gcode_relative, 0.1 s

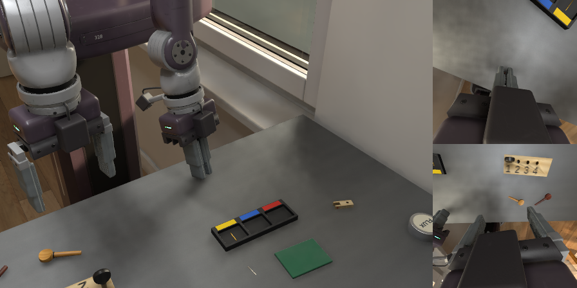R 366 -283 129, 1 0 -100, 0 -100 0, 94. L 355 -44 15, 24 4 -97, 13 -99 -1, 7. Camera 830 -456 513, -59 56 -58, 69 73 0

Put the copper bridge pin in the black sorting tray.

T2 G91 G1 X0.0 Y0.0 Z0.0 A0.0 B0.0 C0.0 S8.7
